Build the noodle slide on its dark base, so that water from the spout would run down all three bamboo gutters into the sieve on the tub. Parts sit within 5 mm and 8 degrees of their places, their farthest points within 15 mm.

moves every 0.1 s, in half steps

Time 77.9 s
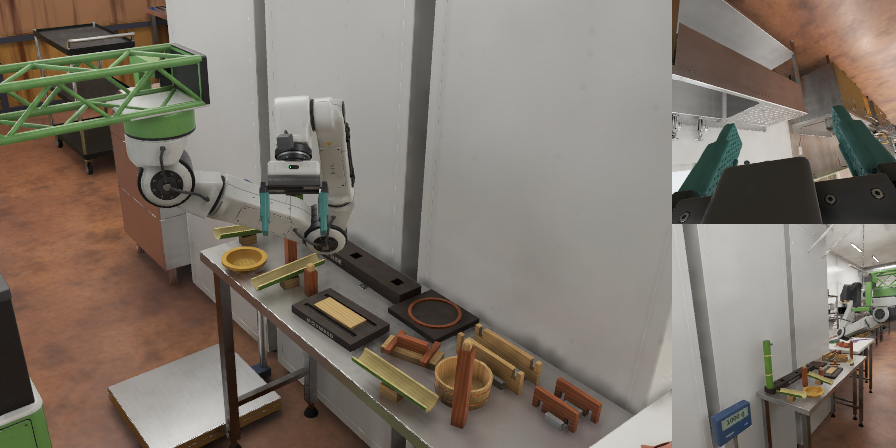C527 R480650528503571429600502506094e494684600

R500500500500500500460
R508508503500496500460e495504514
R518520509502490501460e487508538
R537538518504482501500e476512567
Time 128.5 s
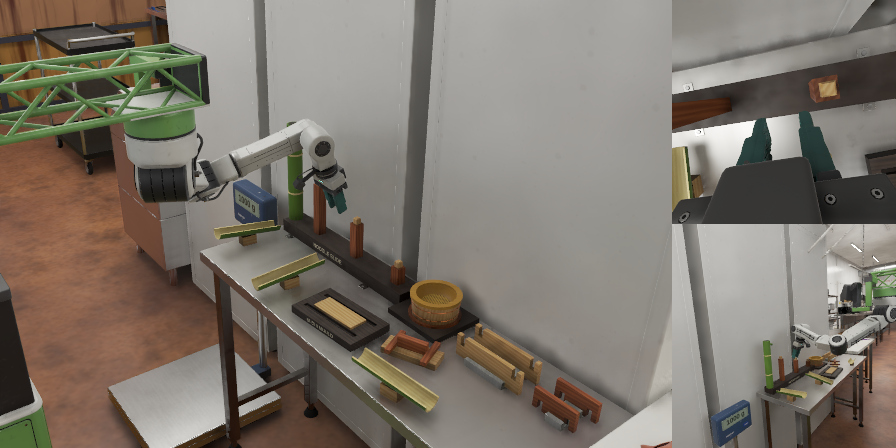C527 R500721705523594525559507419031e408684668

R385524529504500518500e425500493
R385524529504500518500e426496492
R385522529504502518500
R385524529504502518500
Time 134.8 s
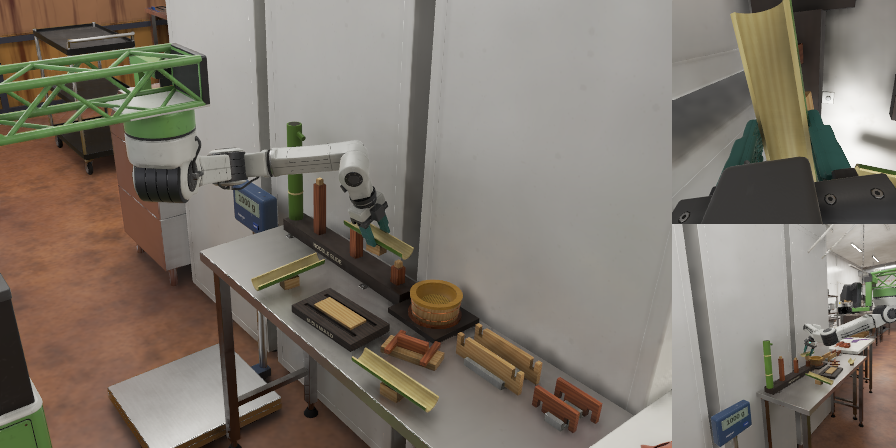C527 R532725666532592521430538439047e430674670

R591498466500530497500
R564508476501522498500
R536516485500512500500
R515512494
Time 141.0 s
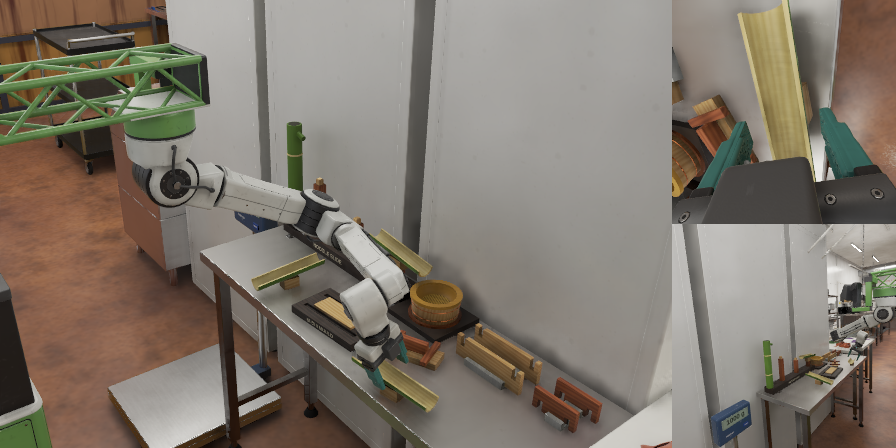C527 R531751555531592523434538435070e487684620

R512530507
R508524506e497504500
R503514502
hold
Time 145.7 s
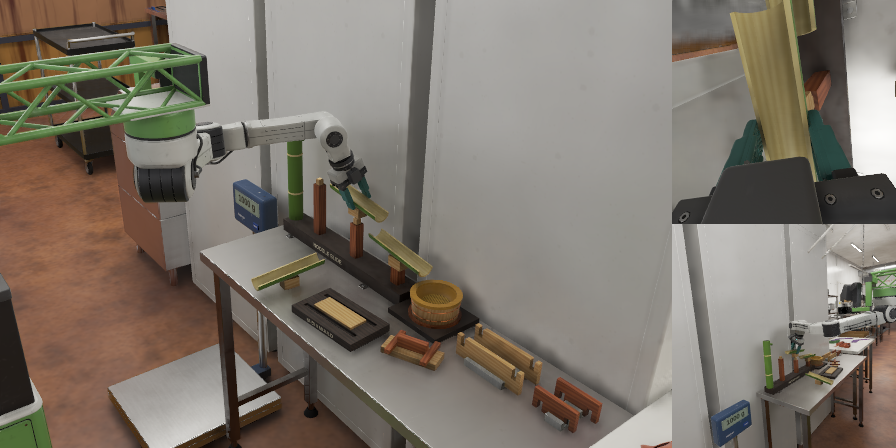C527 R518713699535592517423539449047e416660676

R497508498499500502500
R498508499
R500510497
R500510497
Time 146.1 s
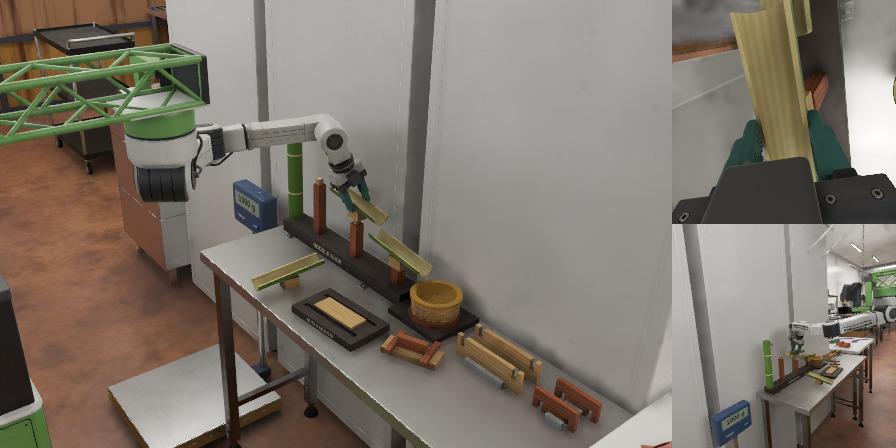C527 R517715699534593516423538449047e416661675

R498510499
R498510499
R500510500
R500510500
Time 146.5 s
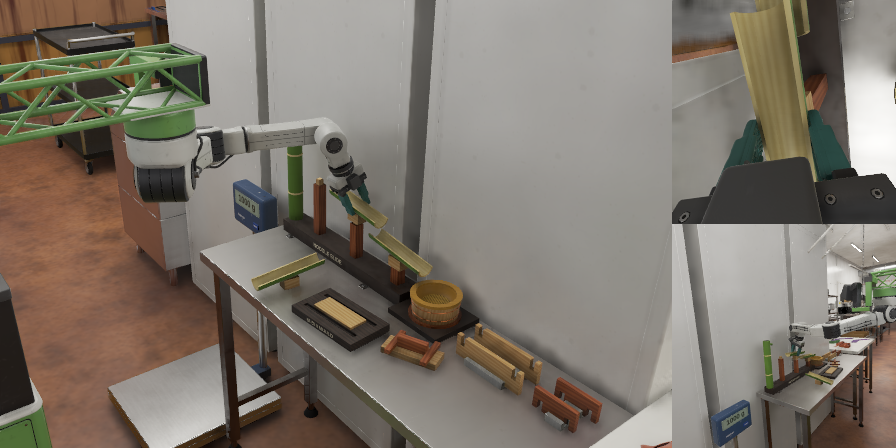C527 R517717699534592516423538449047e416662675

R500510500
R500508500
R500506500500500500519
hold
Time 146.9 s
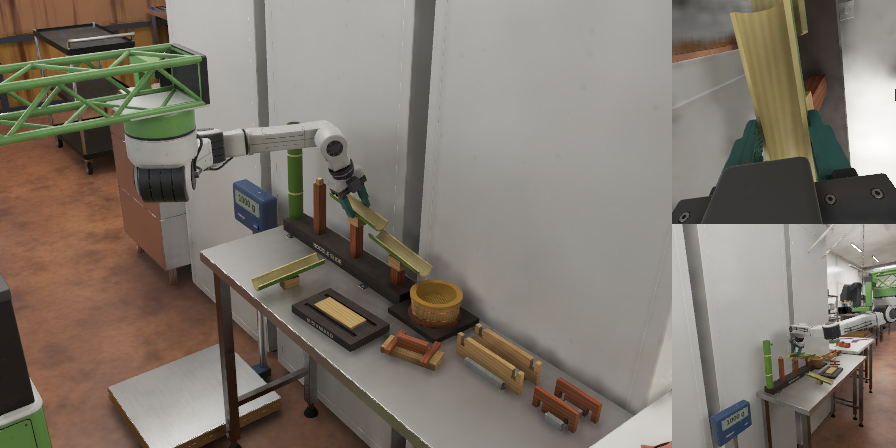C527 R517719699534592516423538449047e416663675

hold
hold
hold
hold
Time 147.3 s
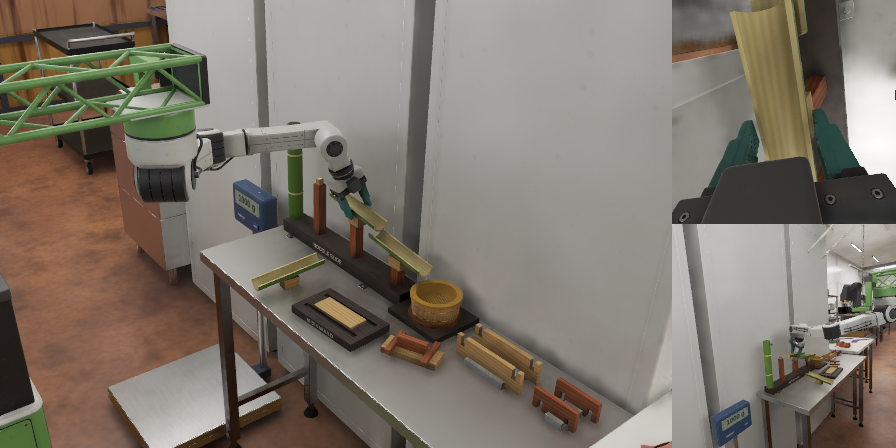C527 R517720699534593516423538449061e416663675

hold
hold
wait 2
R494482495
R487464490
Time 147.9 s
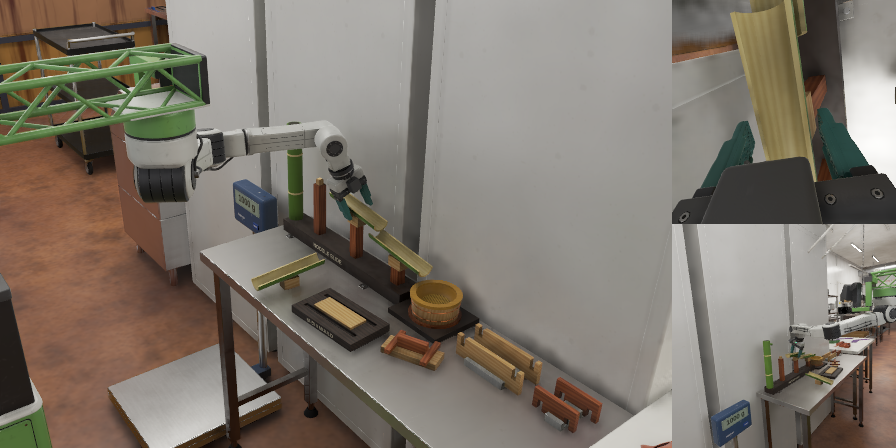C527 R517719698534593516423538449066e415663675

R478442489498494499500e480466507
R472436487494486501500
R460458480492476501500
R449488471489466502504
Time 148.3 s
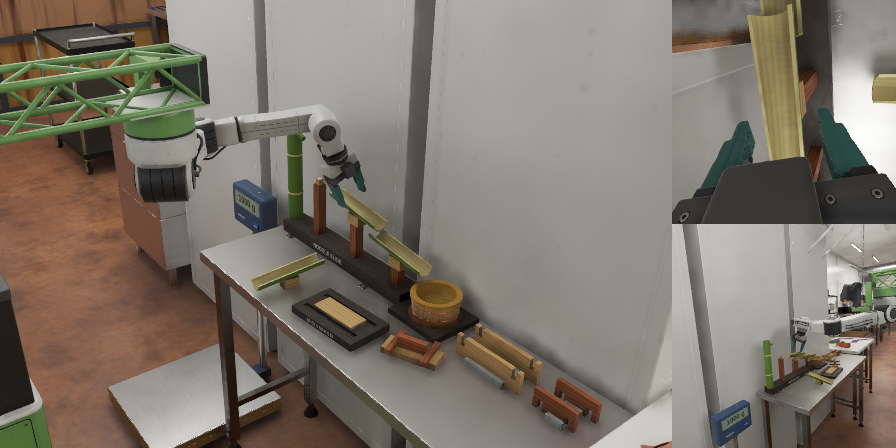C527 R511708695533593517428536441066e410657676

R443512469486462502500
R444524468486462502500e458510496
R444532468486464499500
R441534468487464498500
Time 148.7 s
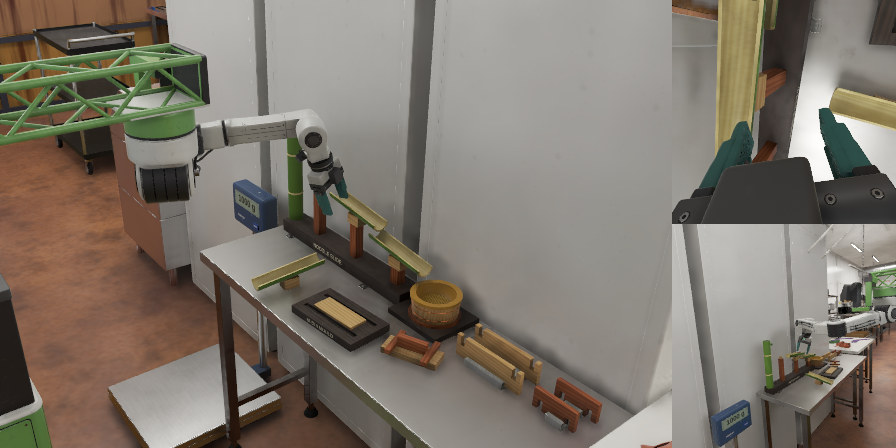C527 R499712689528595516447529420070e400659675

R441534468487462498500
R444534468487462498500
R444536468485464496500
R443536466486464495500e443534476
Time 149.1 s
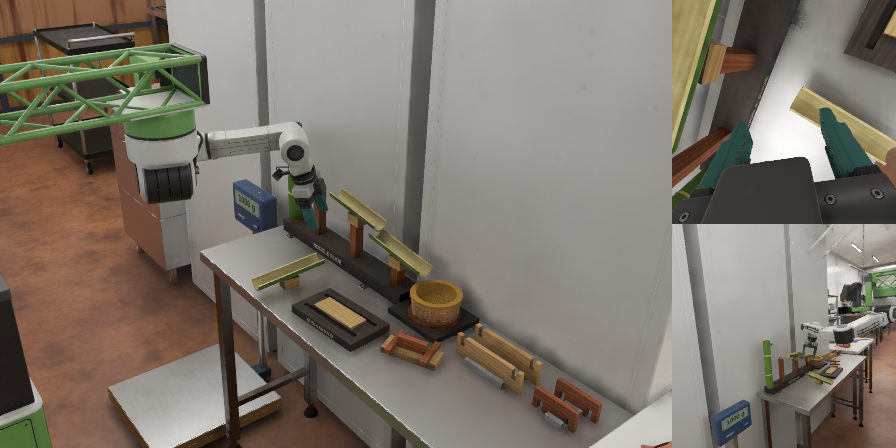C527 R487719682526595514471522407070e389667671

R444534468488464493500e441532472
R444534468488464493500
R443536469489462492500
R443536466490462493500
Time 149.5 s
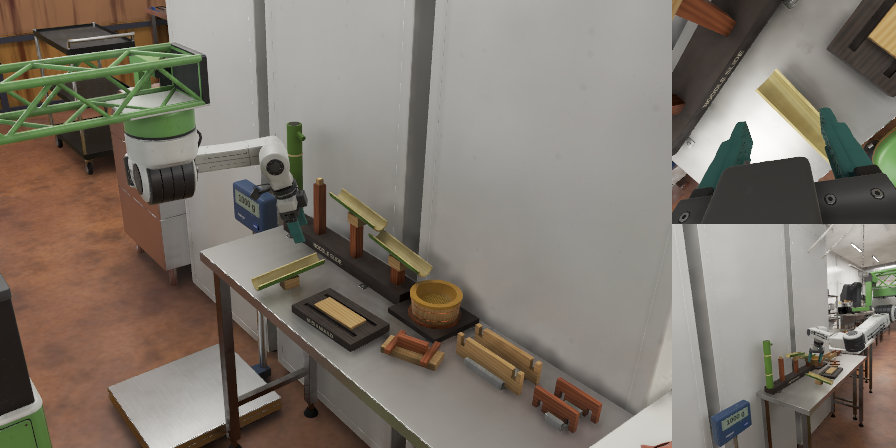C527 R475727675528595513499514401070e376675664

R443534466492464491500
R443534469490464490500
R442536471491462488500
R443536469493464490500e438540430
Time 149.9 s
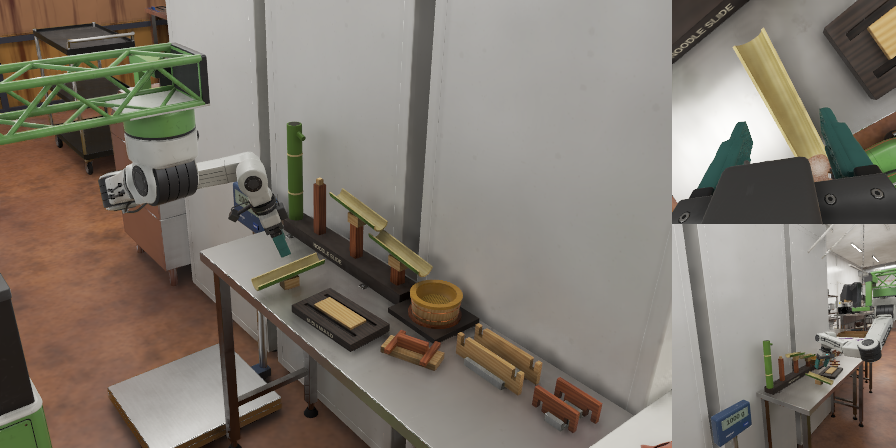C527 R465733670531594515523508403070e362685652

R446534469494466491500e440534430
R451530473496468489500
R461522478496476492500
R475514486496484495500
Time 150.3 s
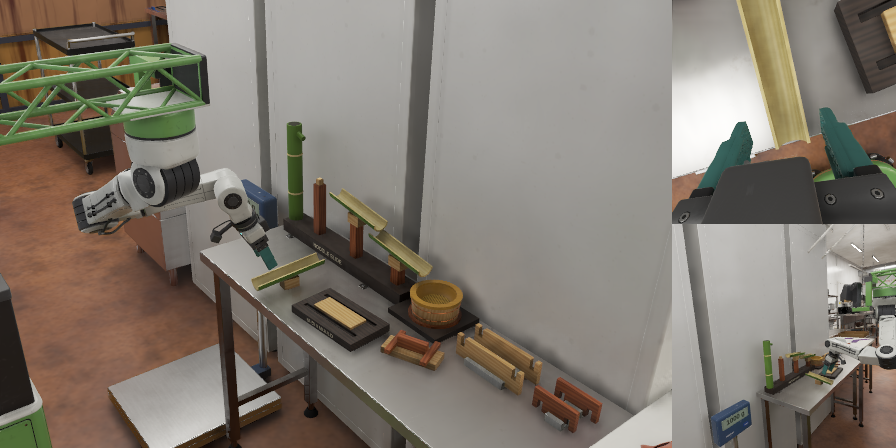C527 R454740664534592519546501411070e351692637

R488508493
R494502498500498500500
hold
R500500500
hold
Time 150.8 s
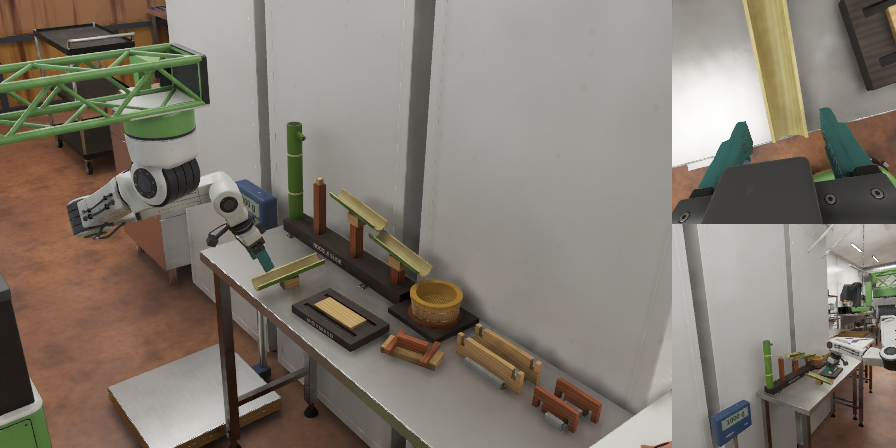C527 R451742663535592520551500414070e350693635

R505502504497500500500
R511504508493502500500
R521508516484504498500
R530512523474506498500
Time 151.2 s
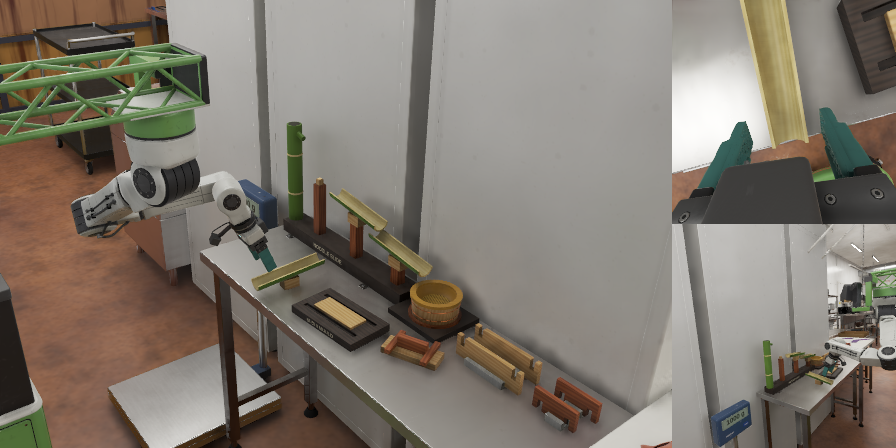C527 R453743664535592514549495413070e352693637

R538514529468508499500
R543514533465508496500
R544518531465506496500
R544524528468504496500
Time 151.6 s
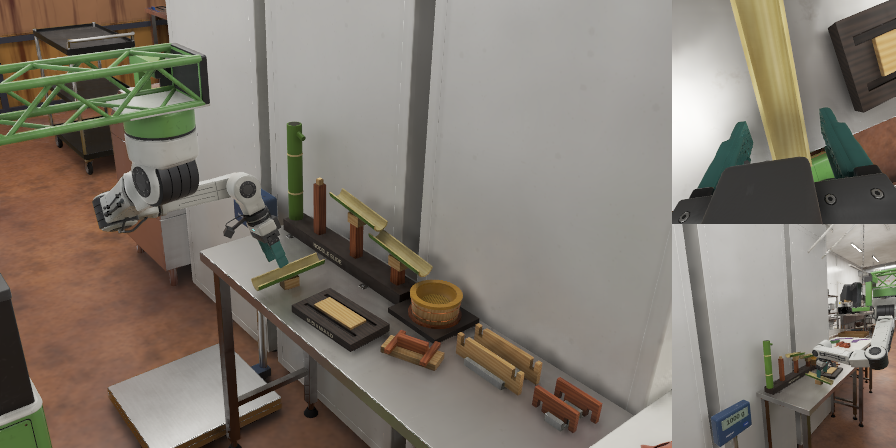C527 R462746671537592489545472415070e364694646

R538530519475504496500
R528534506487502498500
R520534497496500499485
R515530494
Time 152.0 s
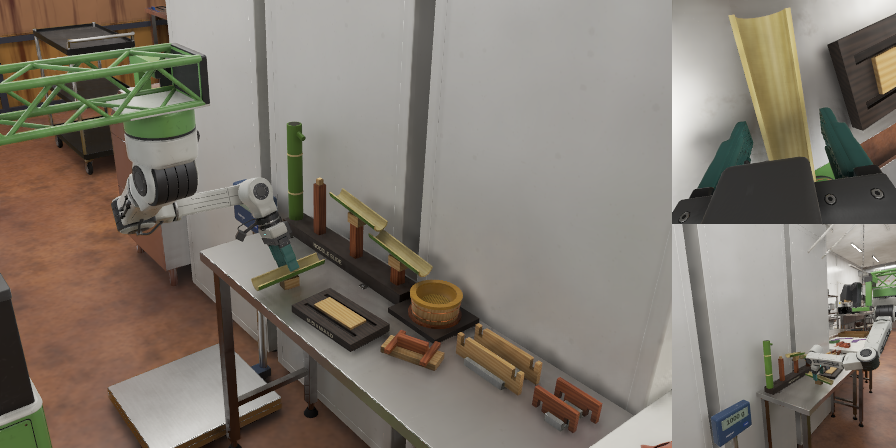C527 R469753673538590477543461418070e372698649

R509520494
R505510496
hold
hold
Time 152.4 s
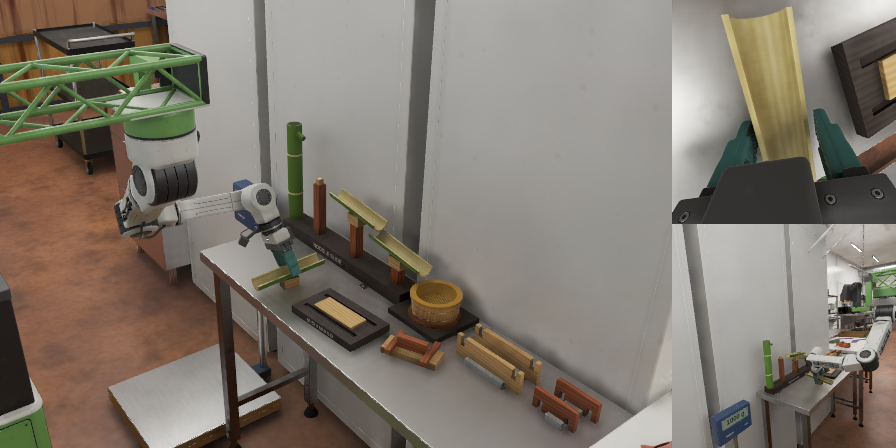C527 R470756672538590478543462418055e373700649

R498498499500500500481
hold
hold
R500500500
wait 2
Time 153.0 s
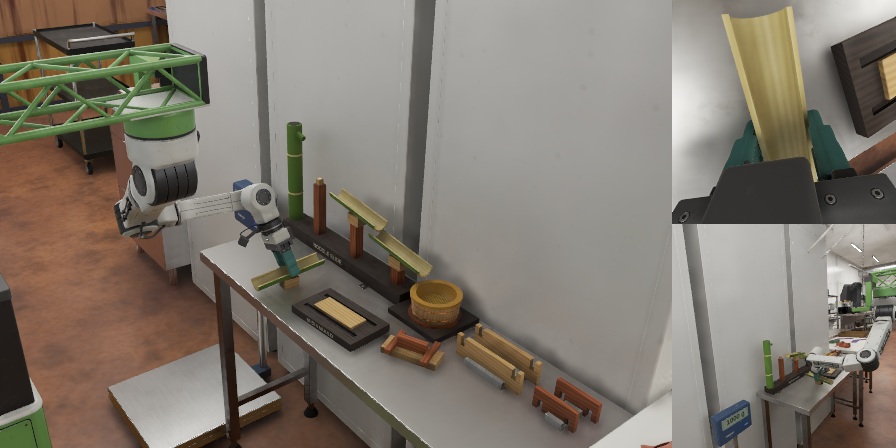C527 R470756672538590478543462418047e373700649

R499482502
R500462507500496500500e493480512
R497442523500486500500e488472516
R494432541500474500500e488470516
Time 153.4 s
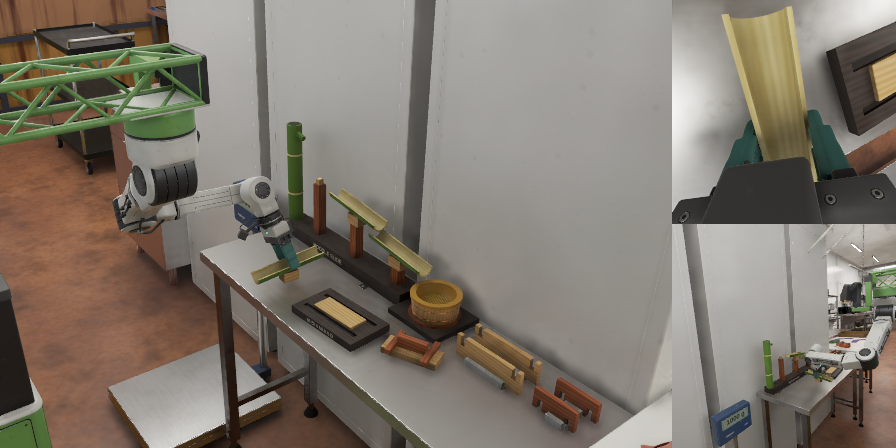C527 R470749674539590480546462420047e372696651

R493436552500466500500e488474513
R492444560500464500500
R494452561500464500500
R494454561501462498500
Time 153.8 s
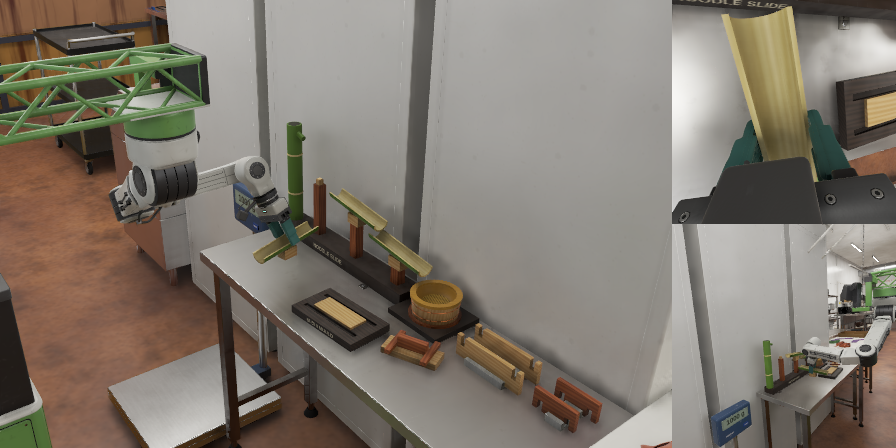C527 R468738684542590488563462432047e370691653

R496458558501462498500
R499458557500462500500
R504458558500462500500
R505456556500462500500e509470522
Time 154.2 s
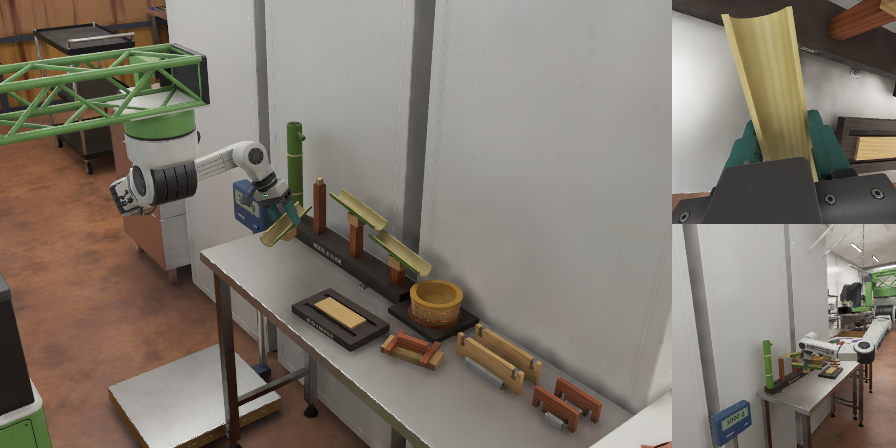C527 R468728698544590502580461455047e371687656

R507456553501462498500e510468523
R510456553501462498500
R515458554500462500500
R517456553500462500500
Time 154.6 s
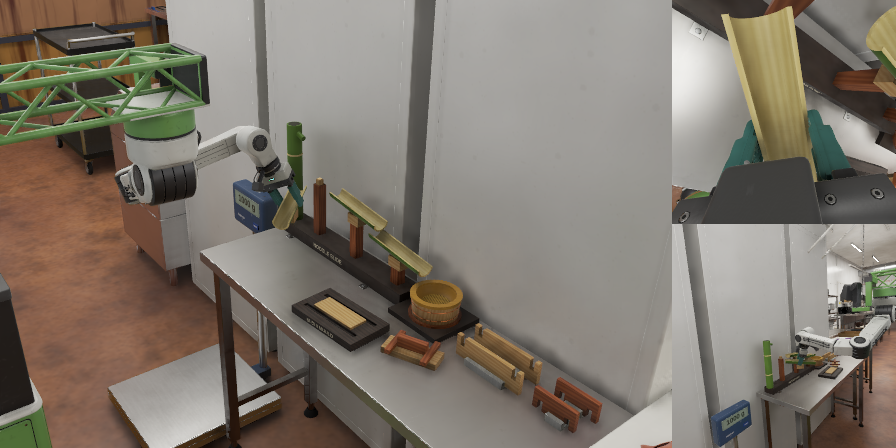C527 R470720708543589513589461475047e374681661

R520456550501462498500
R521456549501462498500
R525458547500462500500e538462529
R529456545500462500500e543456530
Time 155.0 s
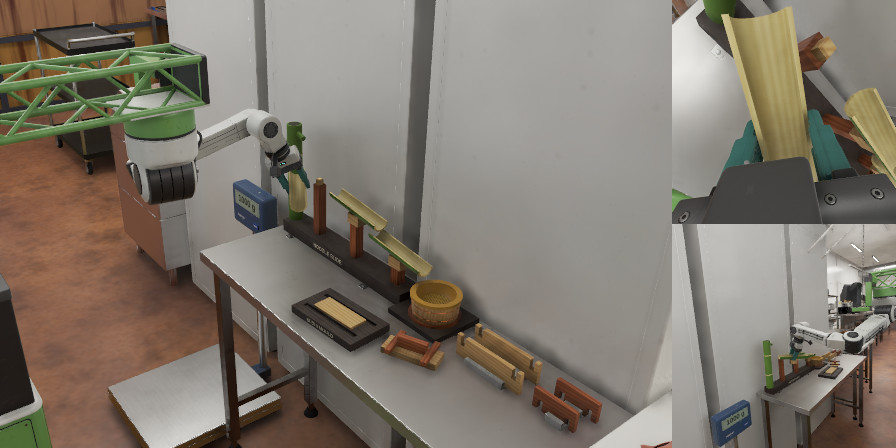C527 R475710720537589525592461504047e382674667

R532456544502462501500e547458528
R535456544503464500500e551460526
R536458542501464498500e555460524
R537460541500462500500
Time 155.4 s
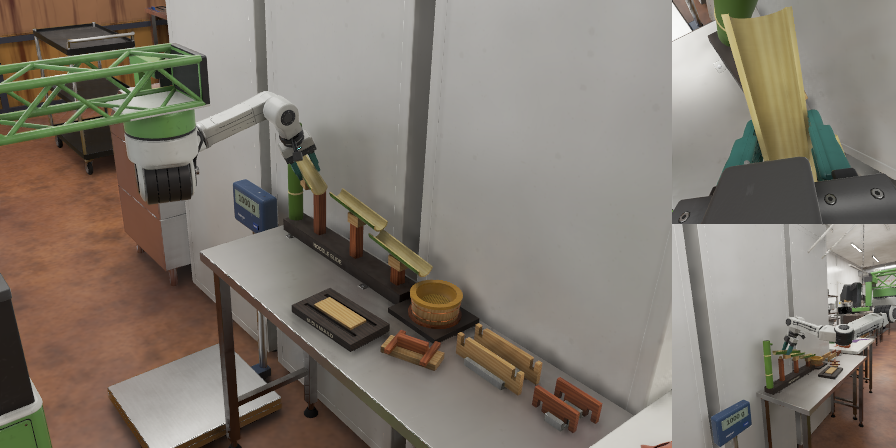C527 R482702729529589534587461528047e392665673

R537466538500464500500
R533476533500468500500
R523490525503476500500
R514504515503486500500
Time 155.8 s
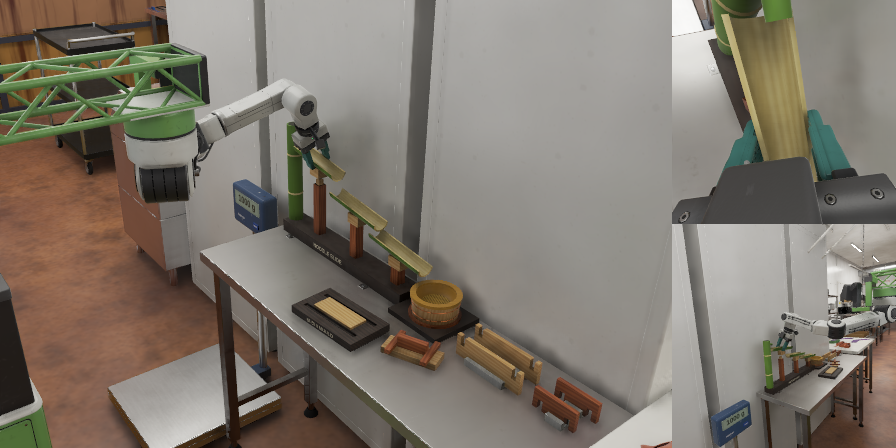C527 R489697736520589540579461548047e404659675

R505508506
hold
R500498500500500500500
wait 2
R500500500
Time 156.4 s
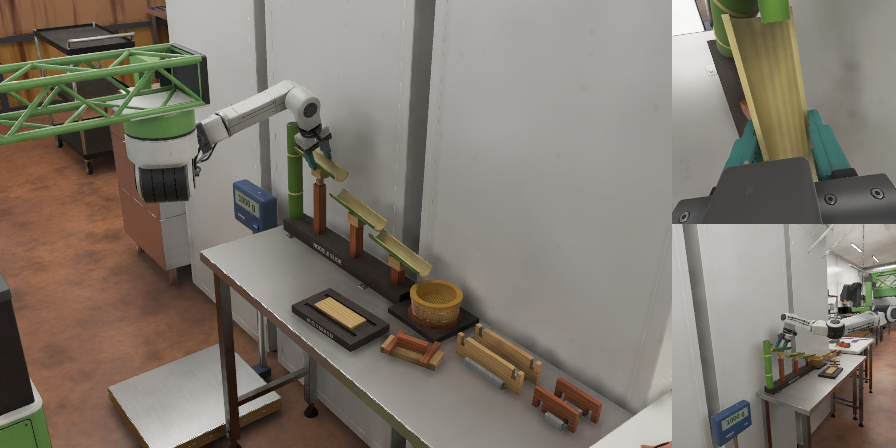C527 R489698737519589541577460550047e406660675

R499504502
R499508502499500502500
R499510502
R500510500
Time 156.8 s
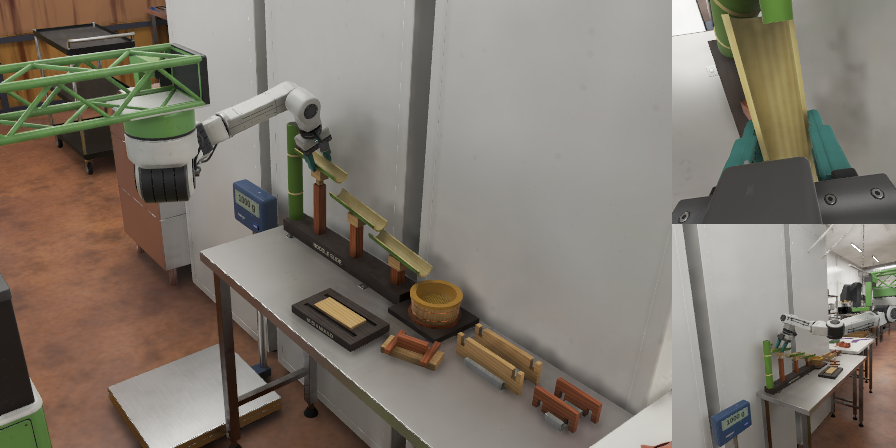C527 R489700738519589541578461550047e406660675

R498510499
R498510499
R500510500
R500510500
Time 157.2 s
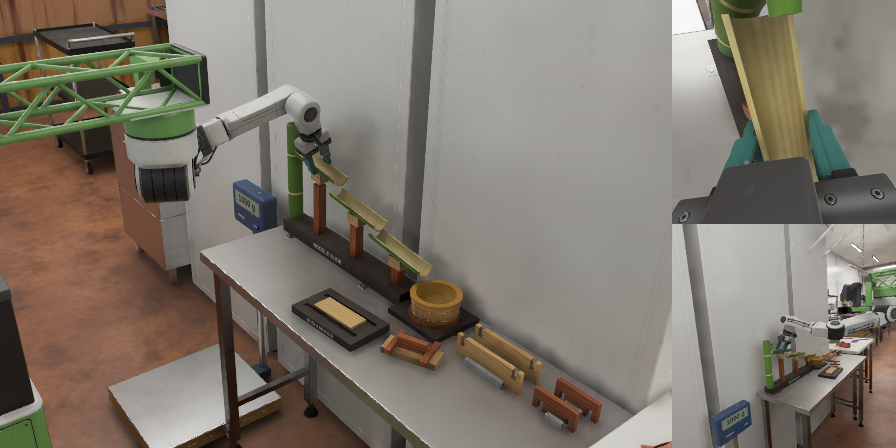C527 R489702738519589541578461550047e406662675

R500510500
R498510499
R498508499
R498506499498500499519e497498500
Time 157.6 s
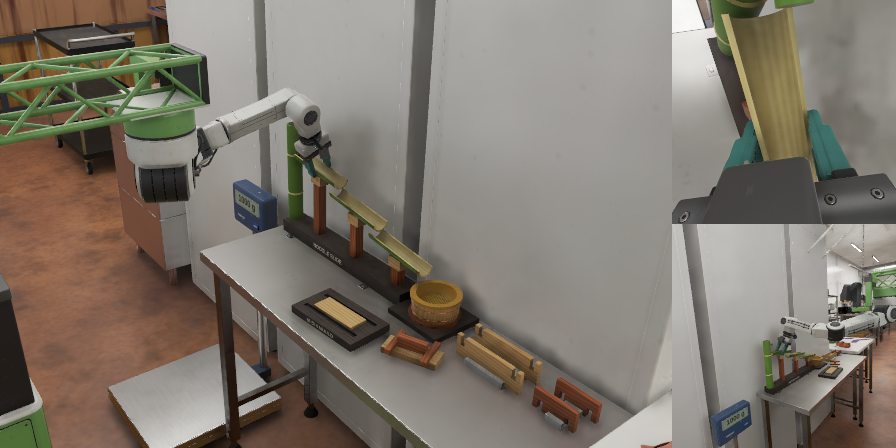C527 R489704738519589541578461550047e406663675

hold
hold
hold
hold
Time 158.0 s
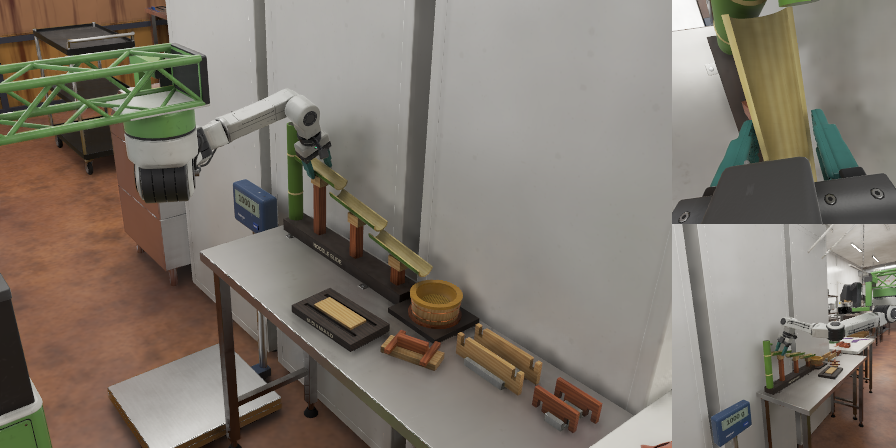C527 R489705738519590540577461550059e406663675

hold
hold
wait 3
R495486496
R490472493
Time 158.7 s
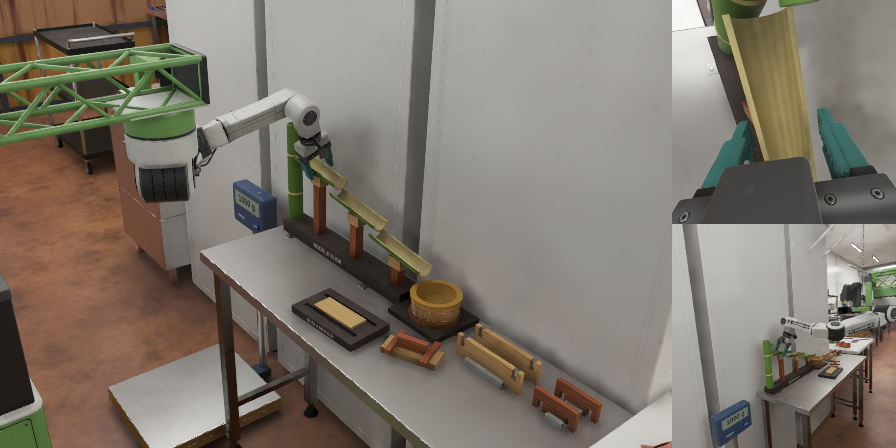C527 R489704738519590540577461550066e405662675

R485460481
R480458467500500500528
R474464445
R466476426e443498492
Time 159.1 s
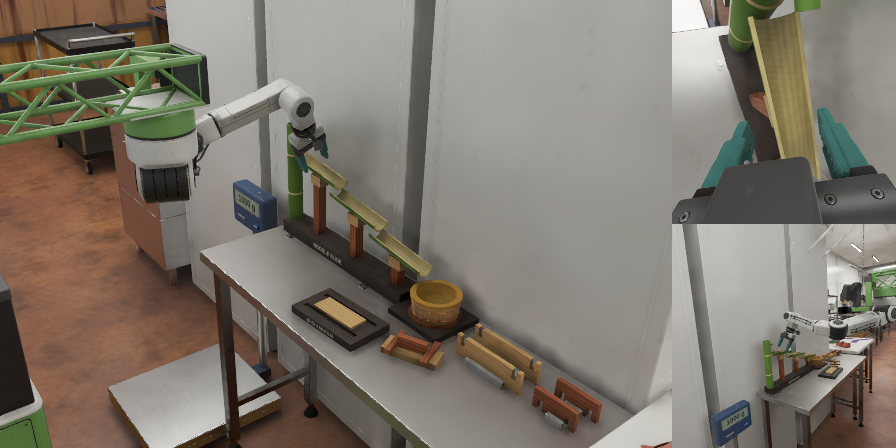C527 R485696731519589540577461550066e399660675

R465486421e444500490
R468490430
R477496447
R484498465
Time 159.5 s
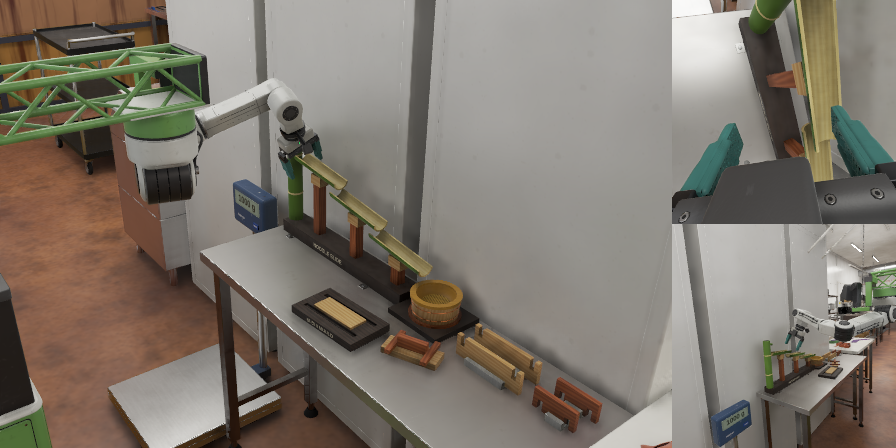C527 R478693717520589541577460550094e389661673

R493498482
hold
R501500498
hold
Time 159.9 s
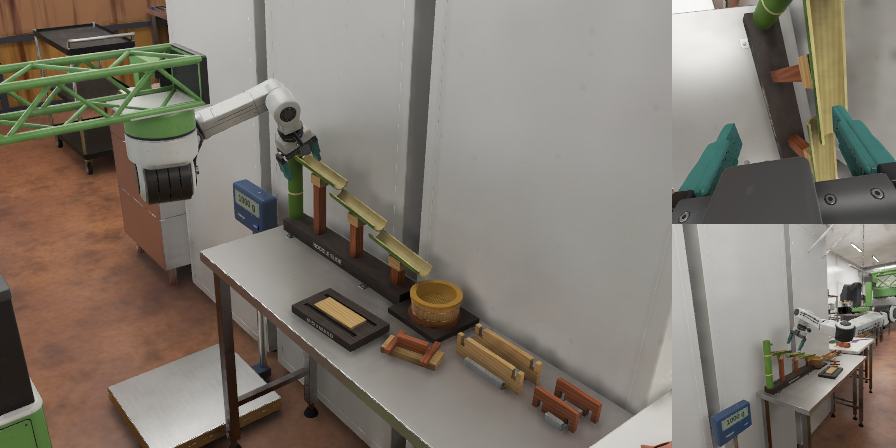C527 R477693715519589540577461550094e388662672

hold
hold
hold
hold
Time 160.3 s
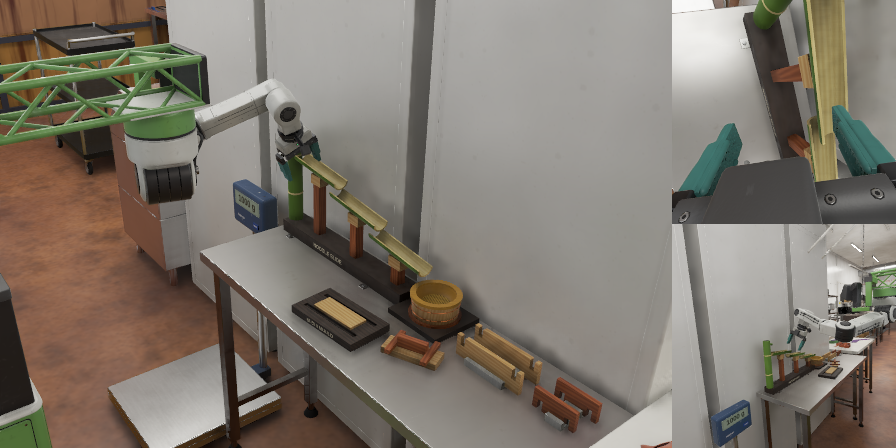C527 R477693714519590540577461550094e388662672

hold
hold
hold
hold
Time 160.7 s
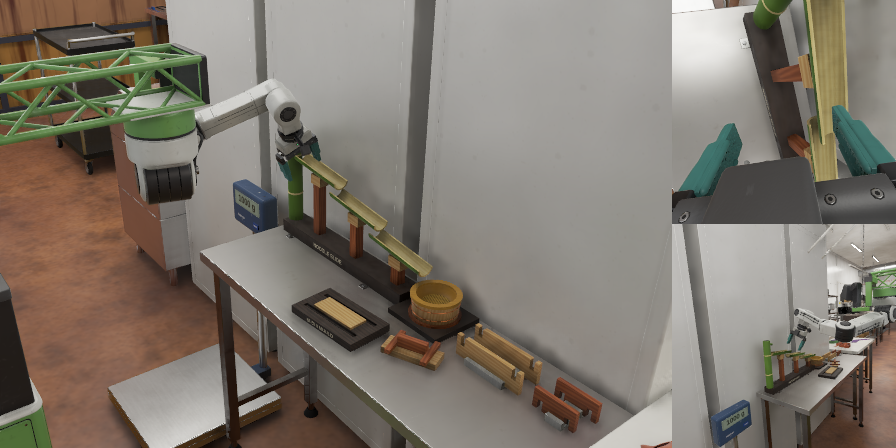C527 R477693714519590540577461550094e388662672

done
